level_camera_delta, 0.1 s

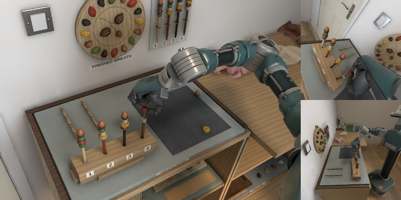R 16 599 615, 0 100 -1, -88 0 48, 9, tips 17 30 106, 18 64 108, 6 44 65, -10 42 57, -22 42 52. Base. Camera 785, 3 67 74, 100 -5 0

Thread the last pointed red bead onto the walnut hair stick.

R500501500500500500496t500501500i501495498m500500501r500500500l500500500 B500500500
